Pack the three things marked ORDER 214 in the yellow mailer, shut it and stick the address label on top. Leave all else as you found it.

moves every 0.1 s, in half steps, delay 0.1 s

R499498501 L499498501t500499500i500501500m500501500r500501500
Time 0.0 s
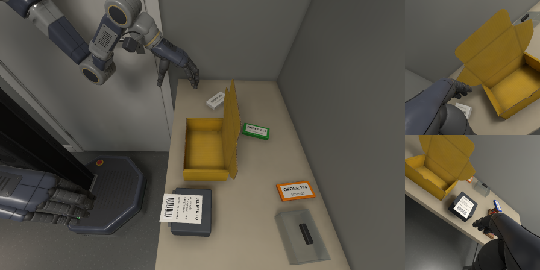C554 R432598278500600500600500498096t515488623i521606624m504606625r487607622l472604602e359607273 L484596371500600500400500501096t515512623i521394624m504394625r487393622l472396602e410600396

L493500513501504499500t500491501i500509501m500509500r500509500l500507504
L482504531506512497500t500489501i500513501m500512500r500512500l500509505
L470506550510520496500t500490501i500512501m500512500r500512500l501509504
L463508565511528495500t500494500i500505500m500505500r500505500l501504502
L458510575511532495500t500495500i500503500m500505500r500505500l500502501
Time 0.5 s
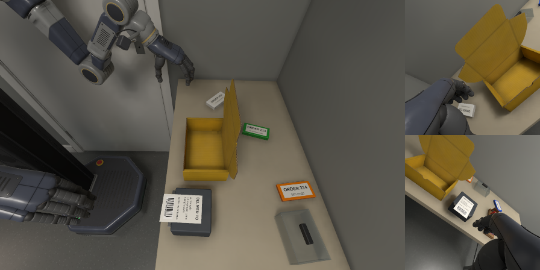C554 R432598278500600500600500498096t515488623i521606624m504606625r487607622l472604602e359607273 L480597379502600505401502513079t515501624i521408626m504406625r488406622l472405607e406603399

L457510577514532495500t500489501i500505500m500502500r500503500l500502501
L457510577514532495500t500498500i500501500m500503500l500501501
L457512577514532495500m500501500l500502501
L457512577514532495500
L457510574514532495500
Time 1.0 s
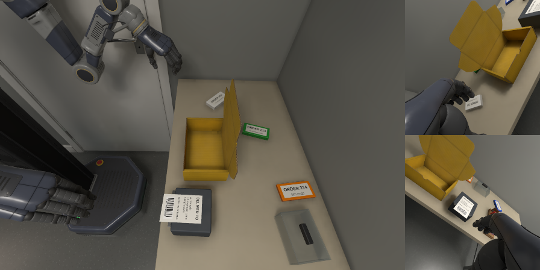C554 R432598278500600500600500498096t515488623i521606624m504606625r487607622l472604602e359607273 L469600401512598516410504543071t515496624i521410626m504410625r488409622l472408608e394609407

L457510574514532495500
L457512577514532495500
L461510567513528496500
L470508553510522496500
R497500500 L482504533509514497500
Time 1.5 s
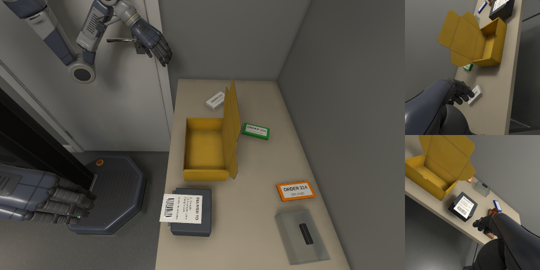C554 R432598278500600500600500498096t515488623i521606624m504606625r487607622l472604602e359607273 L459603420522595523425501567072t515497624i521410626m504410625r488409622l472408608e385611411

hold
hold
L497500500
hold
B503499500
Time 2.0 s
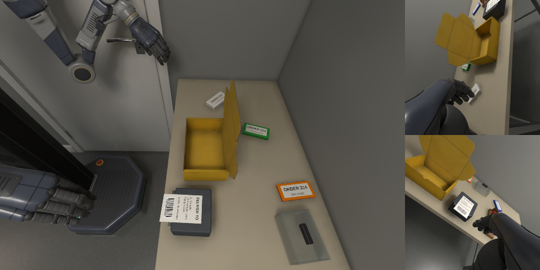C554 R432598278500600500600500498096t515488623i521606624m504606625r487607622l472604602e359607273 L457604423524594525428500570072t515497624i521410626m504410625r488409622l472408608e384611411

B511498501
B521496501
B531494502
B540493502
B548491503
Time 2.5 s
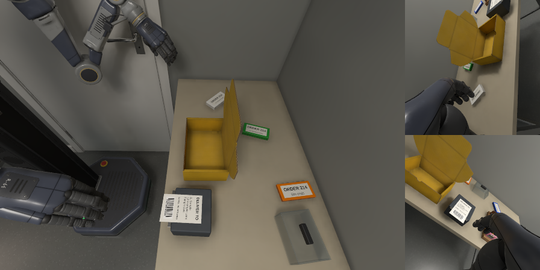C554 R442598276500600500600500499096t515488623i521606624m504606625r487607622l472604602e368607271 L467603422524594525428500569072t515497624i521410626m504410625r488409622l472408608e392611409

B553490503
B556490503
B557490503
B556489503
B553490503
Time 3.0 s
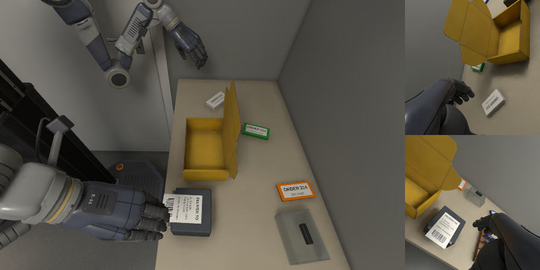C554 R474598271500600500600500500096t515488623i521606624m504606625r487607622l472604602e398607266 L497604417523594525427500569072t515497624i521410626m504410625r488409622l472408608e420611404

B549491503
B542492502
B534494502
B525496501
B515497501
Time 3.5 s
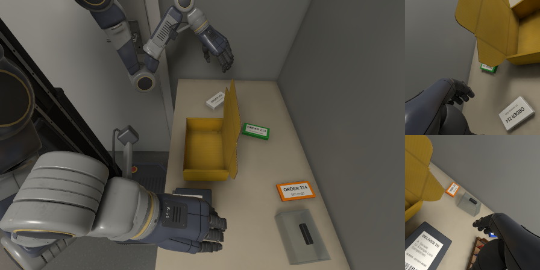C554 R499598267500600500600500501096t515488623i521606624m504606625r487607622l472604602e424607262 L520604413523594526427500568072t515497624i521410626m504410625r488409622l472408608e445611400

hold
hold
hold
hold
hold
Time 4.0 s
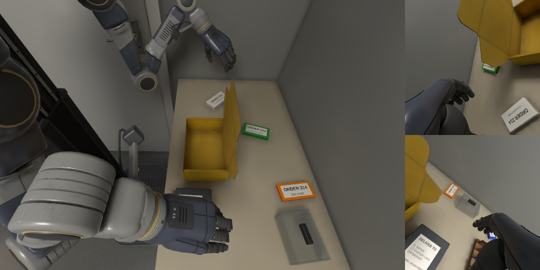C554 R500598267500600500600500501096t515488623i521606624m504606625r487607622l472604602e428607261 L521603413523594525426500568072t515497624i521410626m504410625r488409622l472408608e449612399

hold
hold
hold
hold
hold
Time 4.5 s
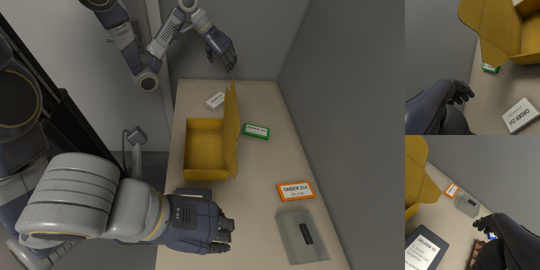C554 R501598267500600500600500501096t515488623i521606624m504606625r487607622l472604602e428607261 L522604413523594525427500568072t515497624i521410626m504410625r488409622l472408608e449611399

R499502501 L499502501
R500512500e501512499 L500512500e500512500
R499528499e502528496 L500528500e501530501
R497542500e498542504 L497542500e499542499
R497550500e495548518 L497548500e493544496
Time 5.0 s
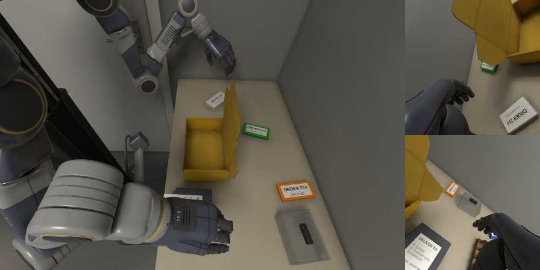C554 R501603267500600500600500501096t515488623i521606624m504606625r487607622l472604602e428610261 L522608413523594525426500568072t515497624i521410626m504410625r488409622l472408608e448615399

R499548501e498546516 L497546500e494542497
R497542503e500542503 L497542500e497540500
R497536500e502538493 L499536501e503540503
R497524500e506530472 L499526501e513536505
hold
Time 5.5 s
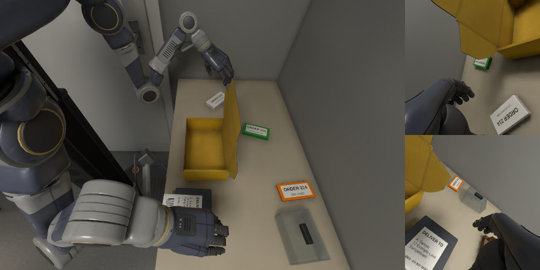C554 R501615267500600500600500501096t515488623i521606624m504606625r487607622l472604602e427623264 L522620413523594525426500568072t515497624i521410626m504410625r488409622l472408608e448626399

hold
hold
hold
hold
R514504506499492499500t500505501i500495501m500494500r500494500l500496502 L500518500
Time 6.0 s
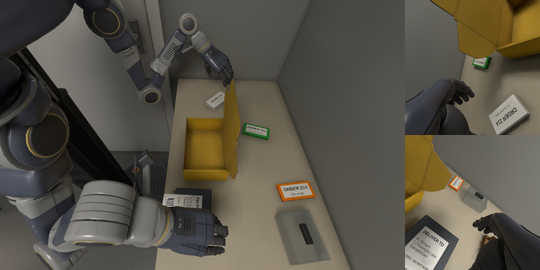C554 R501615267500600500600500501096t515488623i521606624m504606625r487607622l472604602e428624261 L522621413523594525426500568072t515497624i521410626m504410625r488409622l472408608e449629399

R529506514497482497500t500512501i500488501m500488500r500488500l500491505 L500540500
R542508521496472496500i500487501m500488500r500488500l500492504 L501560501
R550510524496466493500t500507501i500495500m500501500r500494500 L501572501500502500500
R556510527495466491500t500513501i500495501m500497500r500495500l501495502 L501576501
R556510527495466491500t500504500i500497500m500496500r500497500l501500500 L503576503
